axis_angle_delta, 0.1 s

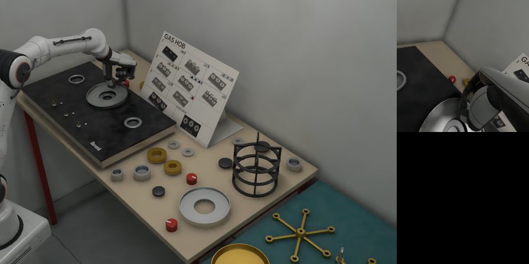R 805 75 71, -2 1 -100, 99 -11 -2, 0, tips 24 58 153, 27 75 156, 9 64 89, -14 61 80, -31 60 72. Base. Camera -559 -1076 1187, 69 39 -61, 50 -87 0

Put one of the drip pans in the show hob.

position: 0.0 0.0 -0.5; rotation: 0.23 0.81 -0.53 0.1; thumb: 0.3 1.7 -1.0; index: 0.4 -1.7 -1.2; middle: 0.0 -0.1 0.1; ring: 0.0 0.0 0.0; little: 0.1 0.0 0.0
base: 0.0 0.0 0.0
